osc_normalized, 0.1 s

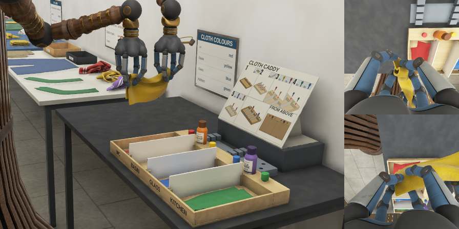R 486 16 1106, 0 0 -100, 93 -38 0, 0, tips 0 -4 175, 28 0 179, 0 15 179, -27 0 179. L 648 110 1106, 0 0 -100, 93 -38 0, 0, tips 0 4 175, 28 0 179, -1 -15 179, -28 0 179. Base. Camera 473 -1828 1521, 10 95 -29, 100 -9 3

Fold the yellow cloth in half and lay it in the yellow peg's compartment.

[-0.001, -0.004, 0.000, 0.000, 0.000, 0.000, 1.00, 0.000, 0.000, 0.000, 0.000, 0.000, 0.000, 0.000, 0.000, 0.000, 0.000, 0.000, 0.000, 0.000, 0.000, 0.000, 0.000, 0.000, 0.000, 1.00, 0.000, 0.000, 0.000, 0.000, 0.000, 0.000, 0.000, 0.000, 0.000, 0.000, 0.000, 0.000, 0.029, -0.121, -0.036]
